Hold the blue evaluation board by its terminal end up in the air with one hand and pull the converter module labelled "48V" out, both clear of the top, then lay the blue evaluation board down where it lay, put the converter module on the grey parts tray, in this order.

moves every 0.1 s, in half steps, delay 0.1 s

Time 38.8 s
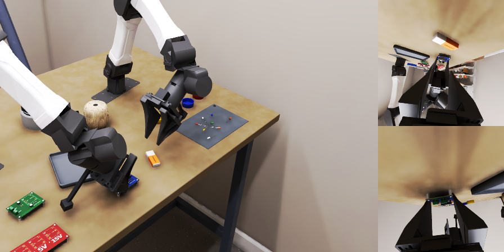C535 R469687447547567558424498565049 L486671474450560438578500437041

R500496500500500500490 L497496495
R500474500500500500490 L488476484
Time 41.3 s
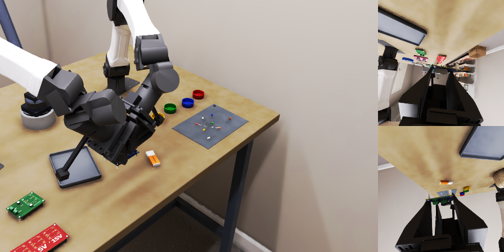C535 R468663447547567558424497565049 L470661451450559437578499438037

hold
R494504501499500504500 L501494496496500499500
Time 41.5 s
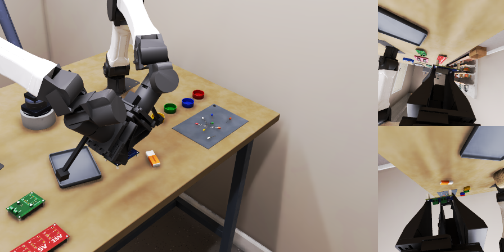C535 R468663447547567557424497565049 L469661451450559437578499438024

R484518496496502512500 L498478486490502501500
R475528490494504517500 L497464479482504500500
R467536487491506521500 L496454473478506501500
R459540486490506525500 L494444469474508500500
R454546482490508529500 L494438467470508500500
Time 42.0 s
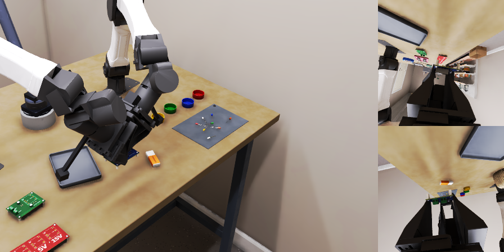C535 R468664447547568557424497565049 L469660450450559436578499438024

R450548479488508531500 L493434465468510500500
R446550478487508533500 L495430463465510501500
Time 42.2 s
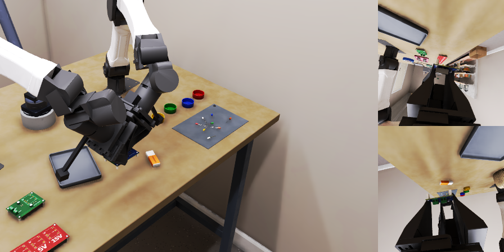C535 R468664447546568557425497566049 L469659451450559436578499438024

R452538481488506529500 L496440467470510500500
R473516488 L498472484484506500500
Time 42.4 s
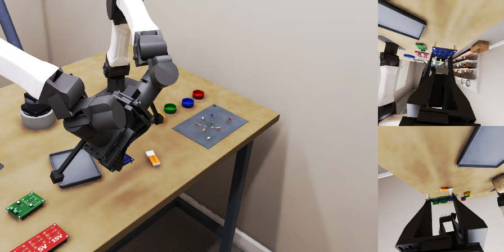C535 R464669445541574553427492568049 L469653448448552432577493436024

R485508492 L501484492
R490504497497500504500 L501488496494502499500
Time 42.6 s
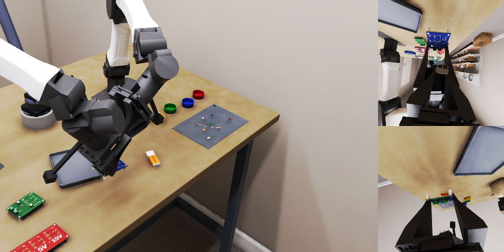C535 R461671444538577551428490569049 L469651446447549431575490435025

hold
R498500498
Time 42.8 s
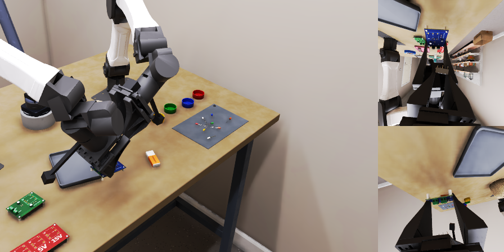C535 R460671444537578551428490569049 L469650446447548430575489435024

hold
R506508501501500496500 L504496503
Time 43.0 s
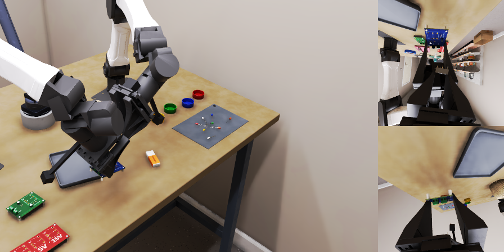C535 R460671443537578550428490569049 L469650446446548430575489435024

R517522508504500488500 L509498509
R526538514507498481500 L514500518
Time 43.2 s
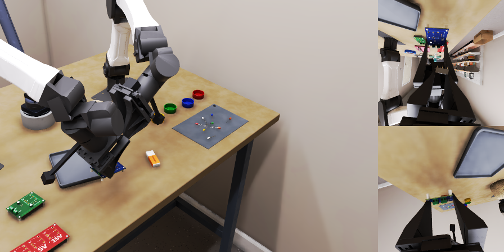C535 R461672444538578551428491569049 L469650447447548430575489435024

R536554517509498477500 L517500525
R534558517509498477500 L518500531500500500500
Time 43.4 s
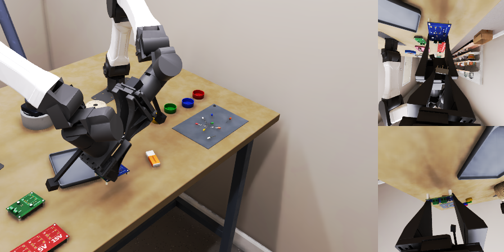C535 R463676445543574552427494568049 L471650448447548430575488435024

R524556513506498483500 L519500535
R513544508 L519502537502500500500
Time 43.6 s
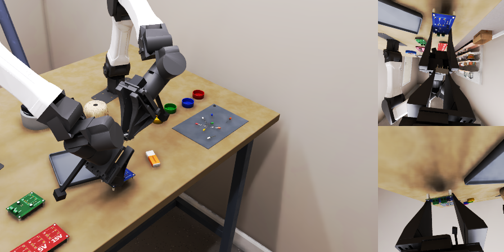C535 R467682446547569555426497568049 L472650451447548430575488435024

R505534505503500496500 L519502539
R502520502502500498519 L518506543502502498500
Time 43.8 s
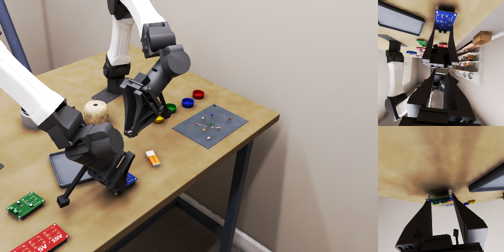C535 R468686447549568555426498567049 L474651455447548430575489435024

L517510549504502499500
L507520553506500499500
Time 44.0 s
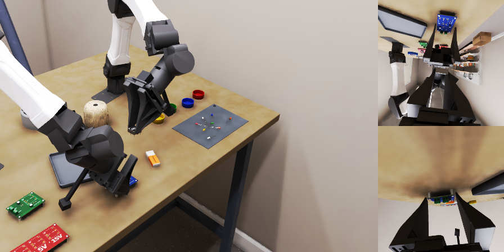C535 R469687447551566555426500567068 L476651459447549431575489434024

R491508505 L488530557508500497500
R488496498 L463540545508500497500
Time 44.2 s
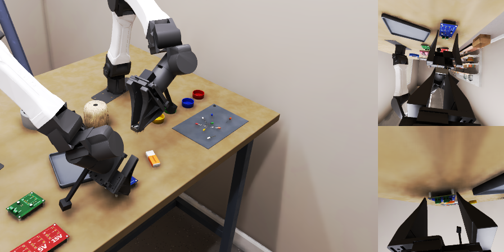C535 R469687447551566555426500567068 L476653464447551432575490434024

R484472488501502504500 L440546528511500495500
R478448469501506504503 L418548507511500495500
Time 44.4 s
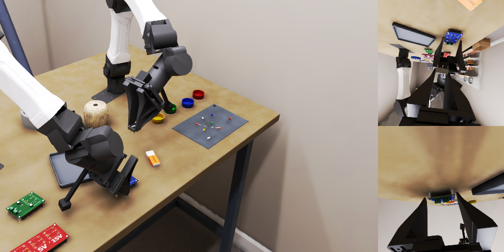C535 R468686446550567555426499567068 L472657468447554434575492434024

R477432444502512502500 L402548491513500496500
R474430428500516500500 L394546479512500498500
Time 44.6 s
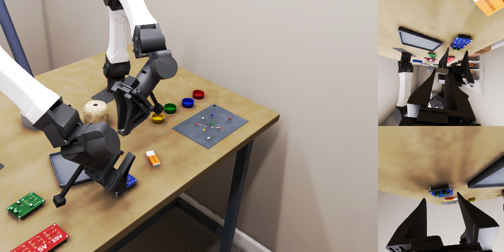C535 R466681443551567554428498569071 L464662468448557436574493434024

R471436419500518500500 L389540472510500497500
R474446424500518500500 L393536471508500497500
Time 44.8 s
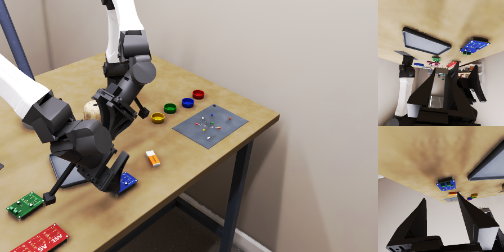C535 R463674435554567551432499573071 L454666466449560439574496433024

R479454434502518500500 L403534472508500497500
R485464449500514500504 L419530475508500497500
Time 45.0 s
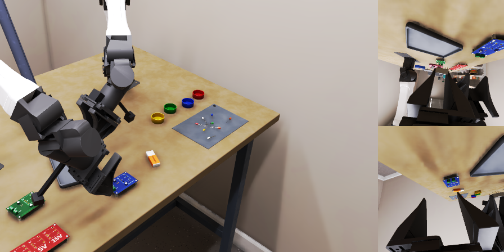C535 R461669428556567548436498577071 L444669463449562440574497433024

R489476462500510500500 L436526479508500497500
R493484475 L456518484
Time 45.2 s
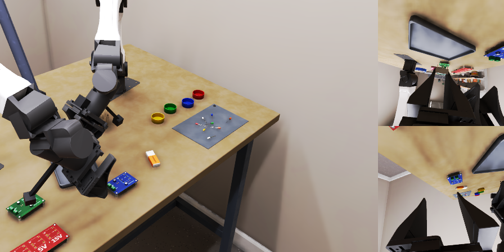C535 R460666424558567545440498580075 L437672461450564442574498433024

hold
hold
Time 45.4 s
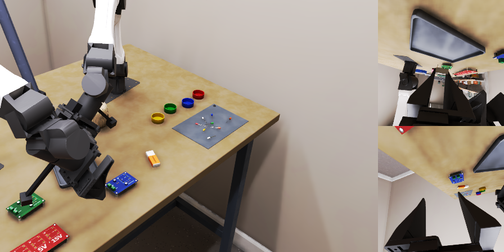C535 R459665421559567544441498581075 L433674460450566443574499433024

hold
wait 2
L504518501500498502500
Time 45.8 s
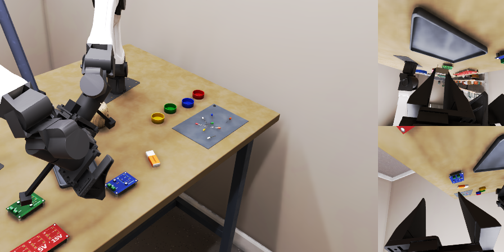C535 R459665421559567544441498581075 L433674460450566443574499433024

L507536505499498504500
L509546509499500504500
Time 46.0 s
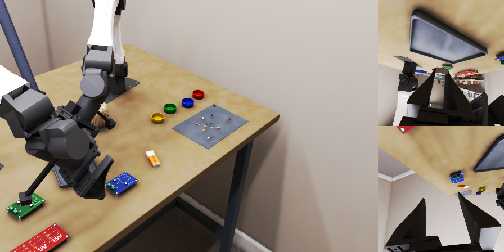C535 R459665421559567544441498581075 L433676460450565443574499433024

L505540507
L504534503
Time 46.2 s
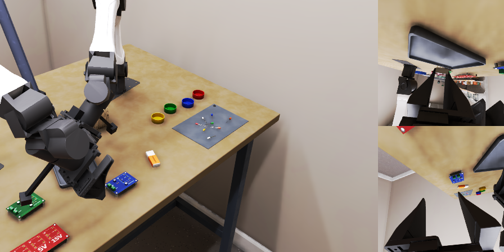C535 R459665421559567544441498581075 L434680461449565443575500433024

L500526500498500502518
L500514500
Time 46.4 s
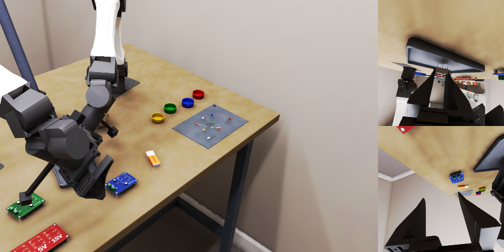C535 R459665421559567544441498581075 L434683461449565443575500433024

L500506500
hold
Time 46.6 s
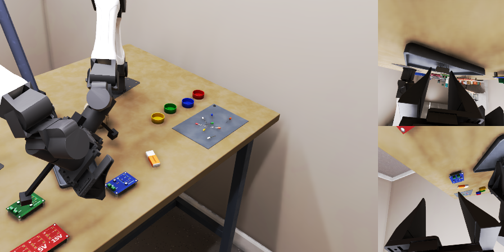C535 R459665421559567544441498581075 L434684461449564442575500433042

L500498502
L503476505
L509450509500500500503
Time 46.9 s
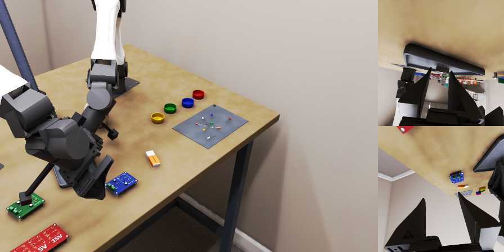C535 R459665421559567544441498581075 L434684461449564442575500433042

L516428516
L519420523500500500515
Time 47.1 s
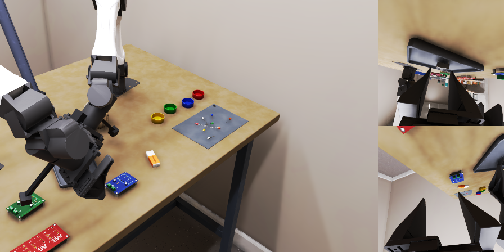C535 R459665421559567544441498581075 L435680462449564442575500433045

L519426523
L517436521502502500515
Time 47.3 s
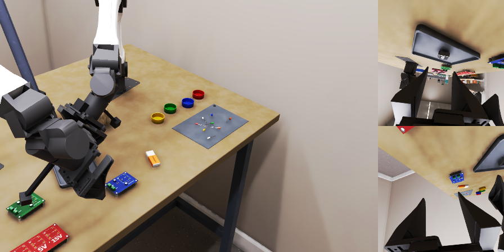C535 R459665421559567544441498581075 L437673464449564442575500434060

L514452516
L510464514500500500500
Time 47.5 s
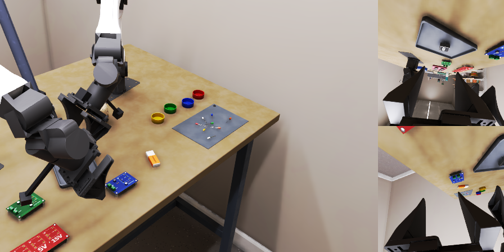C535 R459665421559567544441498581075 L439667466449564443574500433075

L505480509
hold
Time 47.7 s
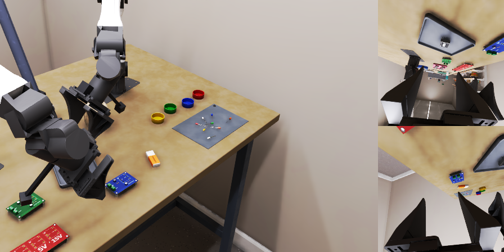C535 R459665421559567544441498581075 L440663467449564443574500433075

L500496500
hold
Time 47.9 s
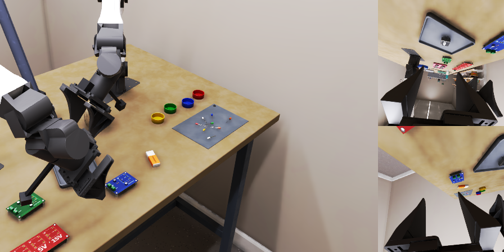C535 R459665421559567544441498581075 L440662467449564443575500433075

hold
hold
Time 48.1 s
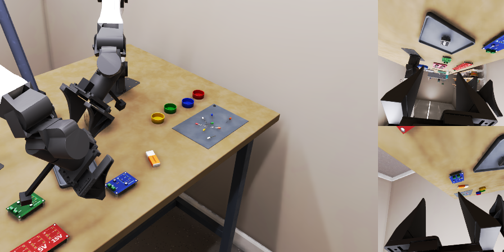C535 R459665421559567544441498581075 L440662467449564443575500433075

hold
hold
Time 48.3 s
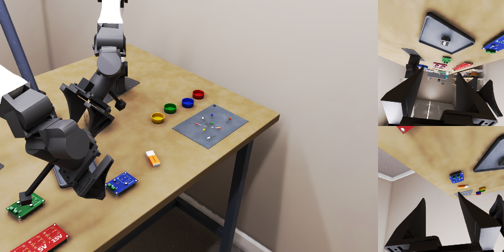C535 R459665421559567544441498581075 L440662467449564443575500433075

hold
hold
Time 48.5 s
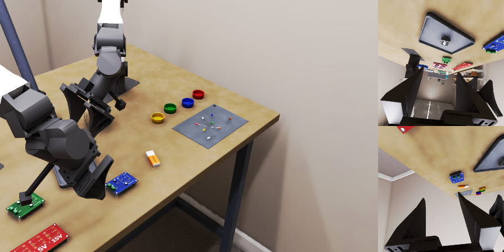C535 R459665421559567544441498581075 L440662467449564443575500433075

hold
hold
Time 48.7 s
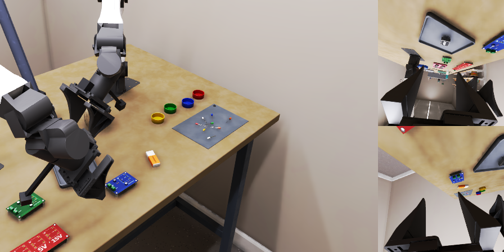C535 R459665421559567544441498581075 L440662467449564443575500433075

done
